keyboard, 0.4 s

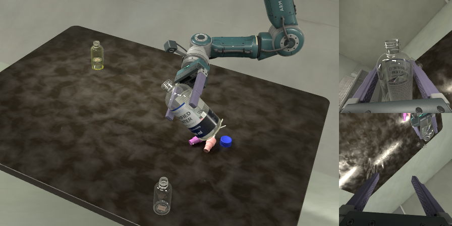R -142 361 950, 0 90 -44, 34 -42 -84, 80. L 61 564 732, -23 17 -96, -62 73 28, 67. Camera 749, 4 62 78, 100 -6 0

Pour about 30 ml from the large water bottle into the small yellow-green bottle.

L> d27 f21 s77 q16 l1 x3
